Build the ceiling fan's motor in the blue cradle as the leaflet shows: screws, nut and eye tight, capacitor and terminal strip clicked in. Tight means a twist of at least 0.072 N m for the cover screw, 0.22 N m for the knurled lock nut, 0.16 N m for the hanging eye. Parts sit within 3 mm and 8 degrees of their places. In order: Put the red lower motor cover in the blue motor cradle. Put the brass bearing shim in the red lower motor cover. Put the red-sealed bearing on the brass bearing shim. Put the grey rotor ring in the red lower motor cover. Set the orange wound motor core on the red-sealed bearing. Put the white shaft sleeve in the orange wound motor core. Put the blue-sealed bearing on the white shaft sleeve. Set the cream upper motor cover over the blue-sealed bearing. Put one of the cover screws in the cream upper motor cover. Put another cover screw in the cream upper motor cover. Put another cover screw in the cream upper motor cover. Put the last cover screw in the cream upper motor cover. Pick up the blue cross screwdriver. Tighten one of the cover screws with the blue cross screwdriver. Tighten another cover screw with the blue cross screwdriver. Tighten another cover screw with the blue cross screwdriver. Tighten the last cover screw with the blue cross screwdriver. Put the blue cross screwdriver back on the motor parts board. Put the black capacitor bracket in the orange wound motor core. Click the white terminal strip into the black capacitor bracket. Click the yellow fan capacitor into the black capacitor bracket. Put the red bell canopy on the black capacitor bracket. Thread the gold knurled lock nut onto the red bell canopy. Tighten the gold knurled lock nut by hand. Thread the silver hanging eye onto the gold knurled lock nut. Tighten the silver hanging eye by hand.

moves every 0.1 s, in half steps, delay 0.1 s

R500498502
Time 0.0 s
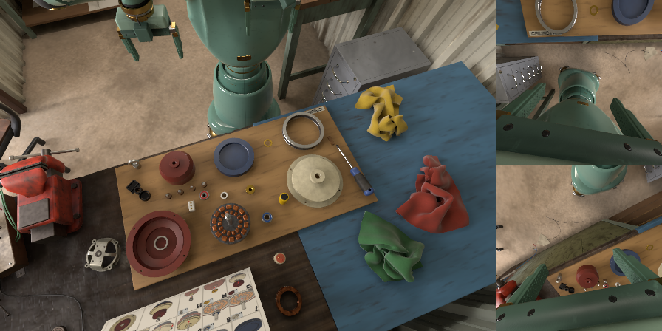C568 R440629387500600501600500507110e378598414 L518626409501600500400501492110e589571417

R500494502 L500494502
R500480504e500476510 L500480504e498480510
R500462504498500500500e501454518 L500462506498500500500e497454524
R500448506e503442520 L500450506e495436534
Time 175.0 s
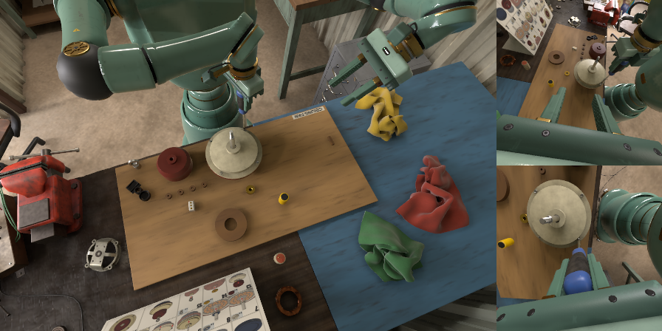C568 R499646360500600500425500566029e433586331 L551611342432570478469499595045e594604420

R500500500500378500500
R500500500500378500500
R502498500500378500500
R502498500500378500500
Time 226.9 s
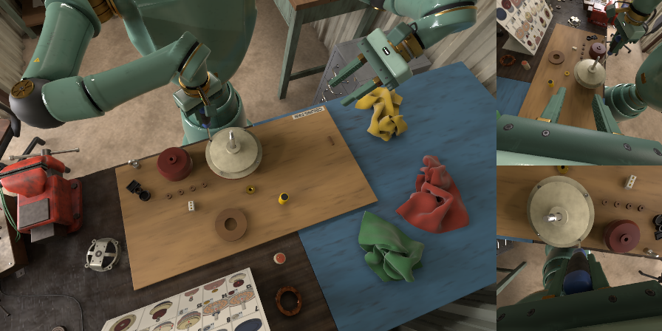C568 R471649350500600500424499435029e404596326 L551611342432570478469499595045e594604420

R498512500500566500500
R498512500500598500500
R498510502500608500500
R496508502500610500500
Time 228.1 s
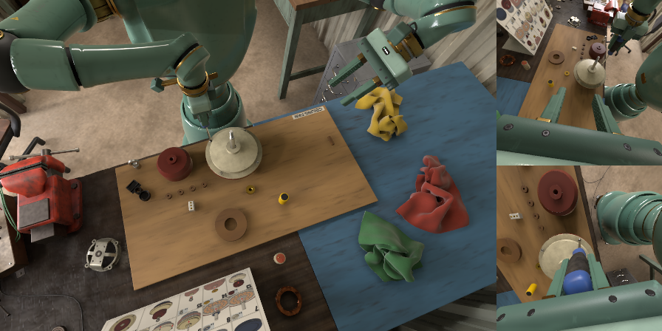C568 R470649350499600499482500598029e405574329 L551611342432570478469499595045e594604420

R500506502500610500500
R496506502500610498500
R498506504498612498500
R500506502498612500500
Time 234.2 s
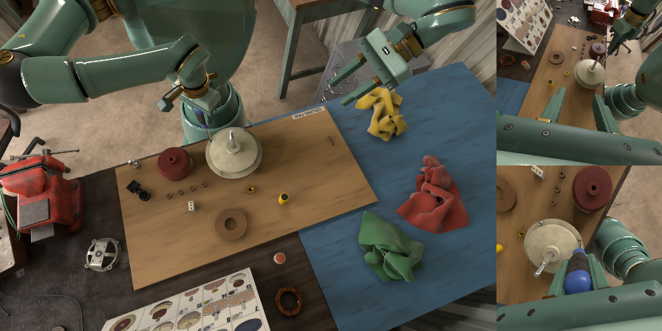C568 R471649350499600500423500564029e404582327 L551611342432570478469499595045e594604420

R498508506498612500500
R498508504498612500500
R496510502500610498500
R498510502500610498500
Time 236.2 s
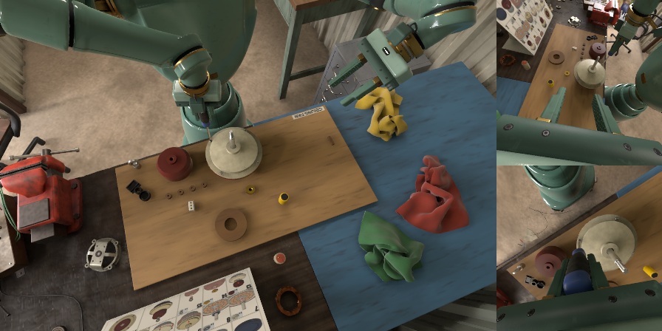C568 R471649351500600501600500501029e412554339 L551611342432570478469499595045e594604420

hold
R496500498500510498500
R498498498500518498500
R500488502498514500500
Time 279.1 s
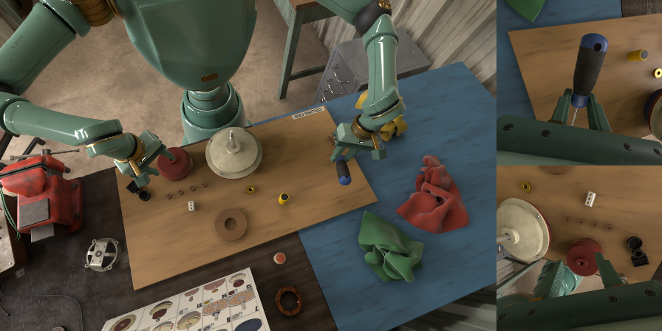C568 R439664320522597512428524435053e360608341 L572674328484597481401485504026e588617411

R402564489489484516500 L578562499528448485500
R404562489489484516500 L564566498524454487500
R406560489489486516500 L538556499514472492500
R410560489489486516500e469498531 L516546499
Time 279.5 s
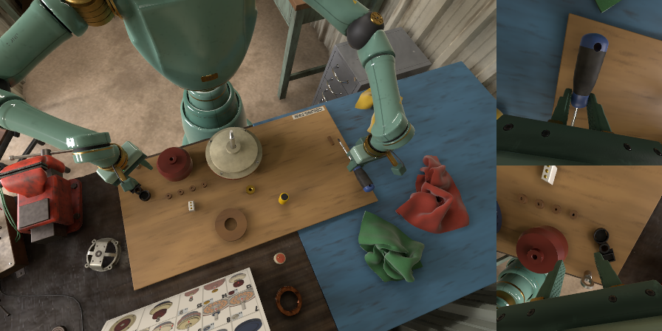C568 R418677318508599506434510425050e351610349 L589687327498600498407497464026e580619399

R436556494492490512505 L502524500
R464546497496494506500 L500508500
R484528499498498502497 L500500500
R496508500
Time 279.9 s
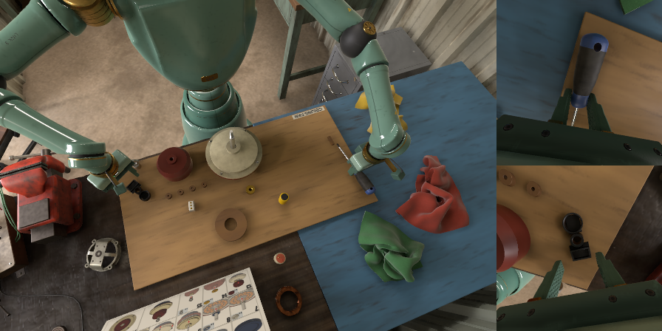C568 R404689317499600501440501420055e347611354 L592693327500600500408500460026e577622396

hold
hold
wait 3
L498500502
L496504500
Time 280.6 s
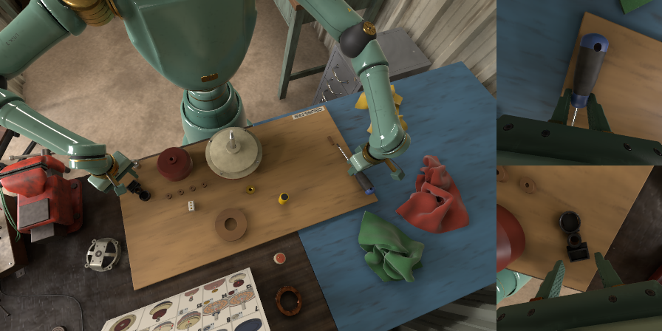C568 R403690317499600501440500420051e347611354 L591693327500600500408500460026e577622396

L498506500
L500506500
L500506502
L500504502
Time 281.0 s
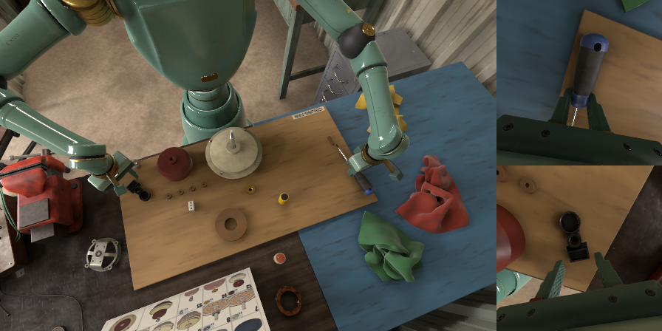C568 R403690317499600501440500420051e347611354 L591695327500600500408500460026e577623396

hold
hold
R500512500
R502522500498500500500
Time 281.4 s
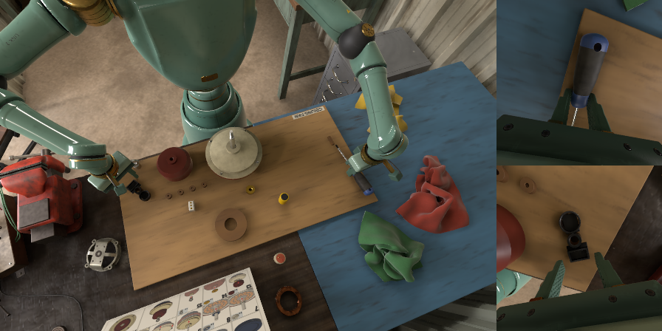C568 R403691317499600501440500420051e347611354 L591695327500600499408500460026e577623396

R502526502
R502522502
R500514502
hold
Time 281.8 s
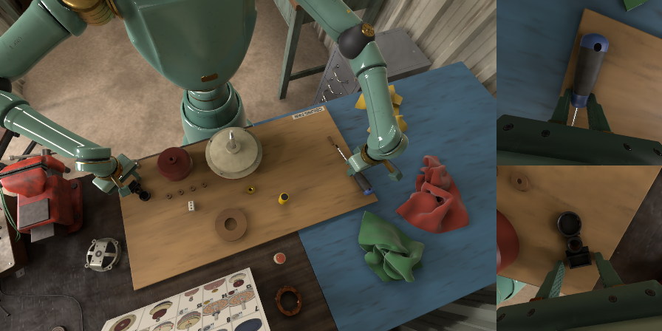C568 R403696317499600500440499420051e348614354 L591695327500600499408500460026e577623396

R500500500
hold
R500500500500498500460 L500500500500500500514
R498498500500498500460 L500500500500500500511
R500498502500500500464
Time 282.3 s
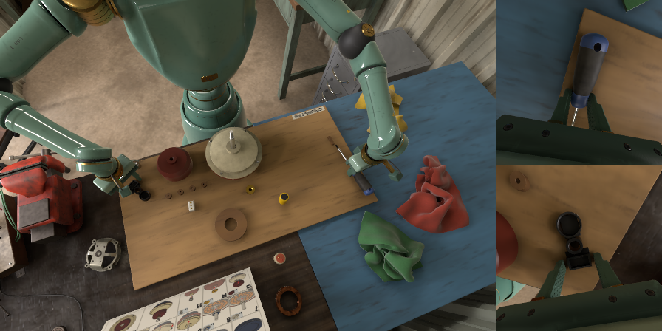C568 R403696317499600500441499419036e348614353 L591695327500600499408500460026e577623396

R500500500
R500496500 L498494502
R500478500 L500478502
R502454502498502500500 L498458502
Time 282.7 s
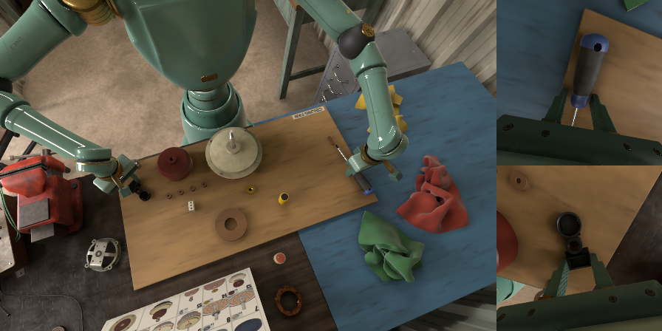C568 R403696317499600500441499419036e348614353 L591695327500600499408500460037e577623396

R516432507500510500500 L487440516
R534420513500522500500 L473432535
R561426520500540500500 L462436553
R581444525502556500500 L450446564502500500500e544466563
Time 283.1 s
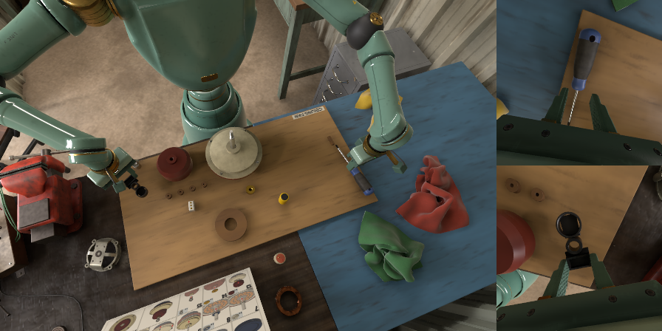C568 R407683318499600499435499424036e347610353 L588684330500600499408500460037e583618403

R589454527502562500500 L446452570
R593458529500564500500 L444452572
R593458531500564500500e568484444 L444450572
R593458531500562500500 L444450570
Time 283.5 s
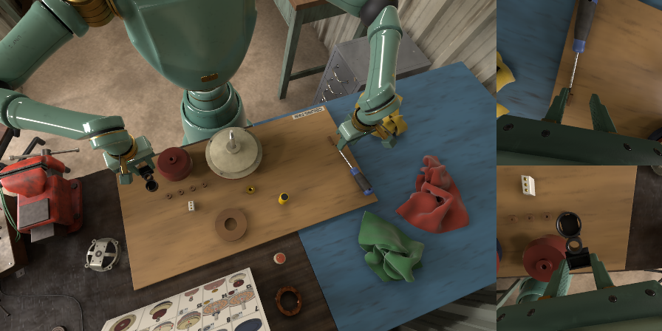C568 R425673323499600499409499459036e357609344 L578673344501600499408501460037e591612416

R591456529500562500500 L448456564
R591458529502564500500 L454460558
R593456529500564498500 L466470545
R591458529500562498500 L477480529
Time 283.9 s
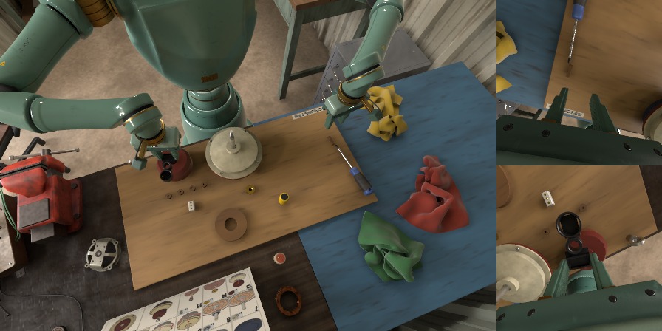C568 R445664329499600500400499504036e374604332 L567664358501600499408501460037e595607425

R593458529500564498500
R593458529500564500500 L496496504
R593456529500564500500
R591456529500562498500
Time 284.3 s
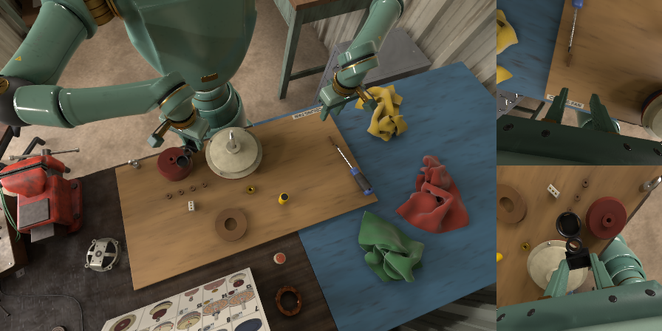C568 R465655334499600500412500548036e394594326 L564661361500600500408500460037e596605427

R589458529500562498500
R591460529500564498500
R589468527500564498500
R581482525500558498500
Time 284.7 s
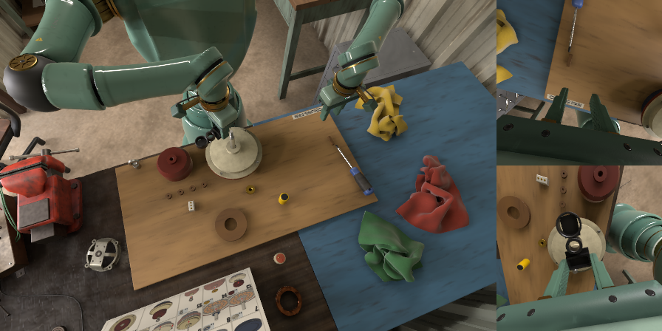C568 R485646340500600500443500582036e415582327 L564661361500600500408500460037e596605427

R553508518500536498500
R522528507500514498500
R502524500
R498510500
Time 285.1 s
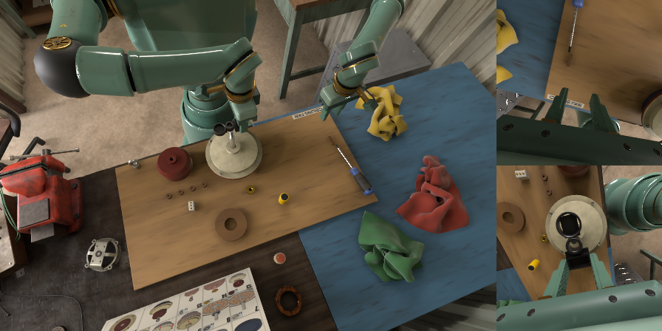C568 R497647344500600500468500595036e427579330 L564661361500600500408500460037e596605427

hold
hold
R502500498
R502504498
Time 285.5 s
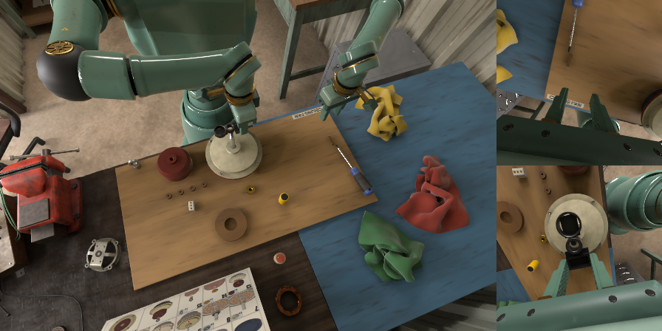C568 R497648344500600500468500595036e427580330 L564661361500600500408500460037e596605427

R502514500
R500526500
R500536500
R500538500
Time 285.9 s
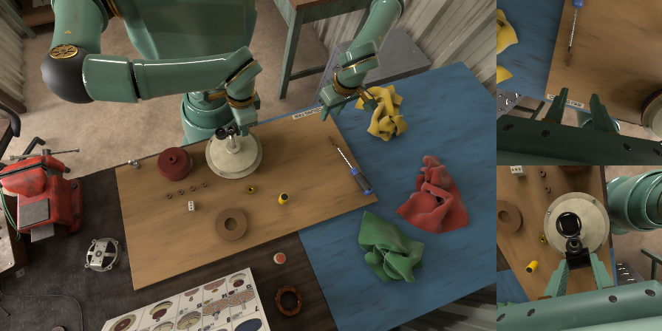C568 R497651343500600500467500595036e427583330 L564661361500600500408500460037e596605427

R500534502
R500532502
R498542502
R498554500
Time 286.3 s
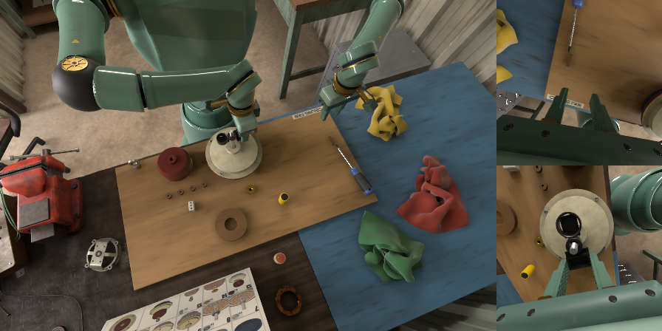C568 R497659343500600500467500595036e428588329 L564661361500600500408500460037e596605427

R500554500
R500546502
R498534502
R498524500
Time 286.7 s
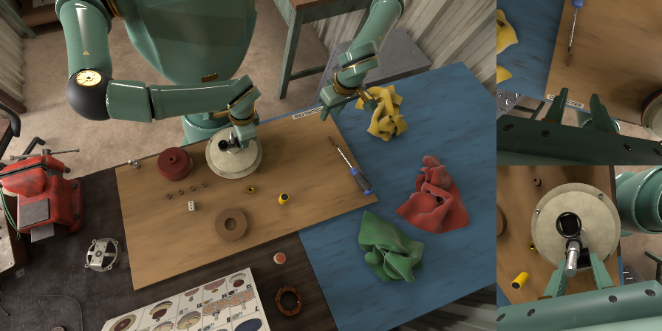C568 R497670343500600500467500595036e429595329 L564661361500600500408500460037e596605427

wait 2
R500502502
hold
R500500500
hold
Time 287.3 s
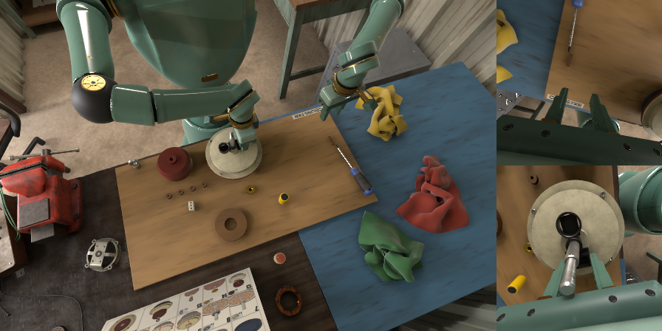C568 R497673343500600500467500595036e429597329 L564661361500600500408500460037e596605427

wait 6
R500500500500500500514
R500500500500500500509
hold
hold
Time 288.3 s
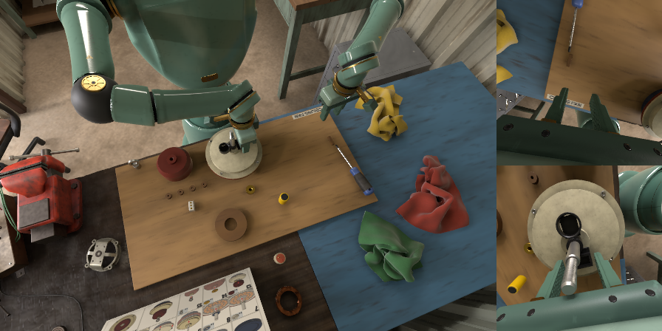C568 R497673343500600500467500595045e429597329 L564661361500600500408500460037e596605427

hold
R498486502
R498466502
R500438502
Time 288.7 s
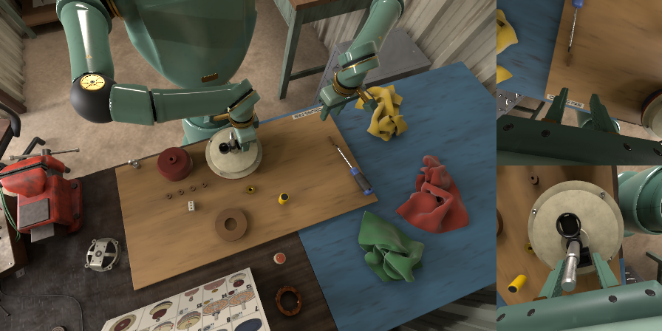C568 R497670343500600500467500595045e429595329 L564661361500600500408500460037e596605427

R500414500
R498398500
R498392500
R485410484500502502500
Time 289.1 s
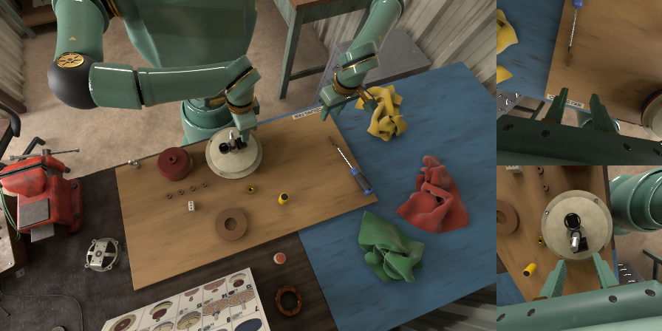C568 R497653343501600500467500595045e427585329 L564661361500600500408500460037e596605427

R465440461500504502500
R448484442502506500500 L498500500
R442528434502508500503
R440556434500508500500
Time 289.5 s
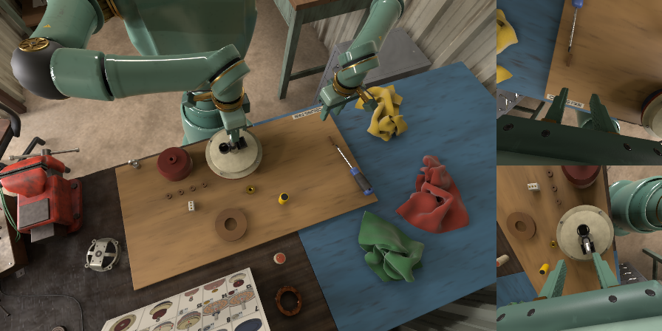C568 R489644334501600500470500596045e419578329 L564661361500600500408500460037e596605427

R442564436498508500496
R442566436500508500500
R442566436500508500500
R442564436500508500500
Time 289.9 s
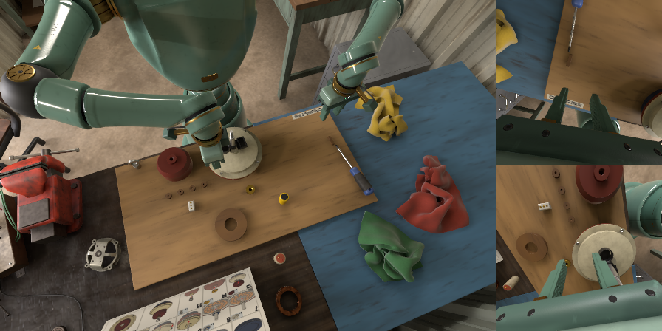C568 R475660319500600501477499597044e404590326 L564661361500600500408500460037e596605427

R442564436498508502500
R442564436498508500500
R442566436498508500500
R448568442500506500500
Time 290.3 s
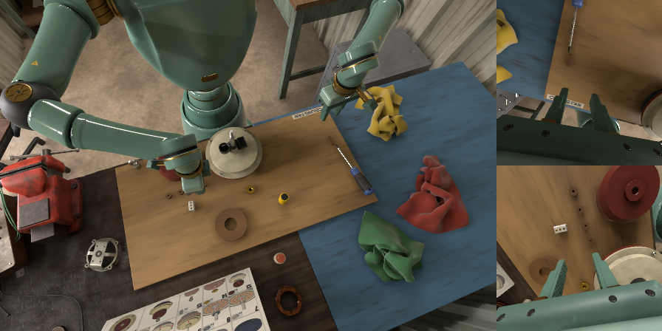C568 R464672307500600501482499598044e398598326 L564661361500600500408500460037e596605427

R454574450500506500500
R469568467
R486556486
R498534498
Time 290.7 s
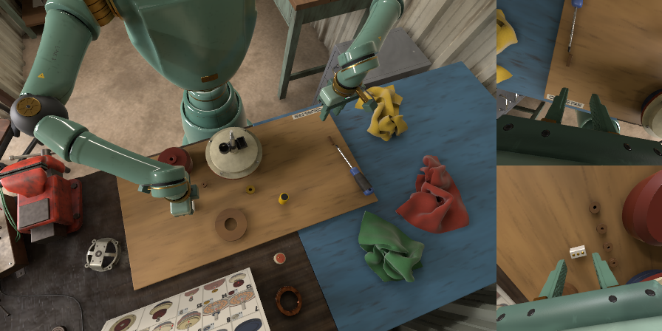C568 R455687298499600501485499599044e394607327 L564661361500600500408500460037e596605427

R502514500
hold
hold
R500500502
R500514502498498500500
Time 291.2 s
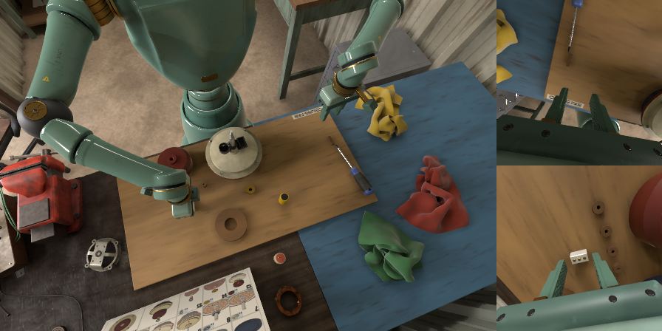C568 R455690298499600501485499599044e394610327 L564661361500600500408500460037e596605427

R500526500498496500500
R500520500
hold
hold
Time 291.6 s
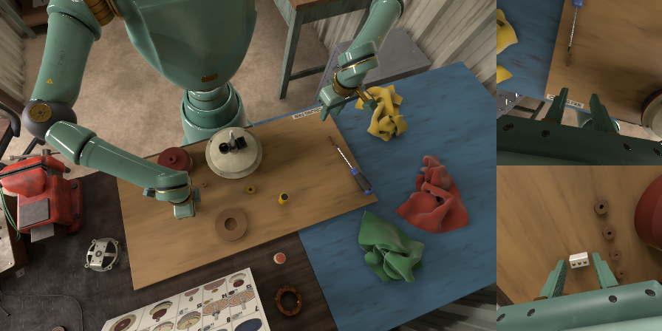C568 R455694298499600500483500599044e395612328 L564661361500600500408500460037e596605426

hold
R500500500500500500460
R500500502500500500460
R500498502500500500460
R500498500500500500490
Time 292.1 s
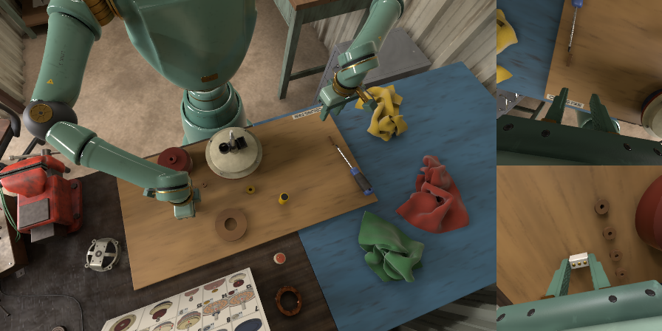C568 R455694298499600500483500599029e395613328 L564661361500600500408500460037e596605426

R500486500500500500490
R500462502500500500490
R506434508
R517414521500498500500e496446494
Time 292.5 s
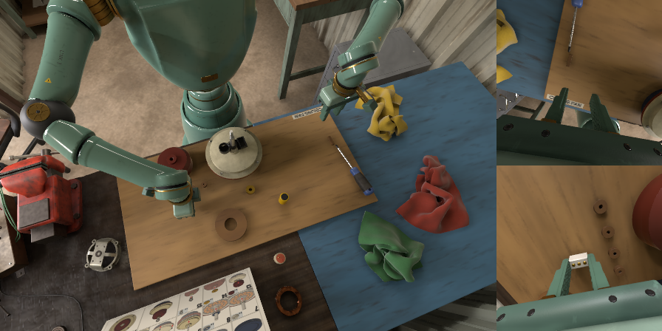C568 R455691298499600500483500599028e394611328 L564661361500600500408500460037e596605427

R531408539500496500500e504440494
R546416554500494500500
R556426566502494502500
R560430570502494502500
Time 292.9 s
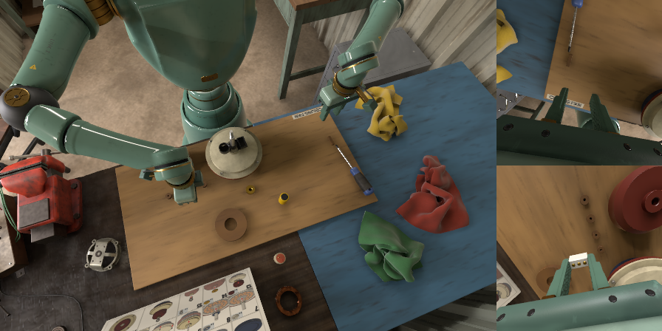C568 R462673305500600499481501598028e395600326 L564661361500600500408500460037e596605427

R560432570500492500500
R558430570500492500500
R558430570502492500500
R560430570502494500500
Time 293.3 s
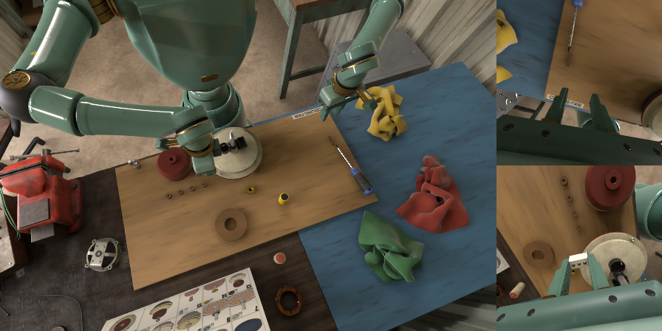C568 R475658319500600499476501597028e404590326 L564661361500600500408500460037e596605426

R560430570500494500500
R560430570500492500500
R558450568502492500500
R556486564502492500500
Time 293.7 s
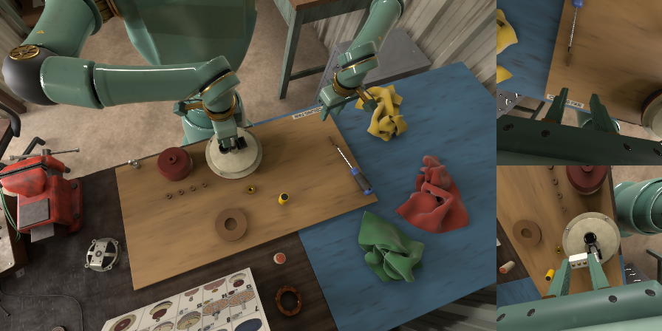C568 R488644333500600499471501596028e416579328 L564661361500600500408500460037e596605426

R544528549
R523566525
R506586508
R500594502
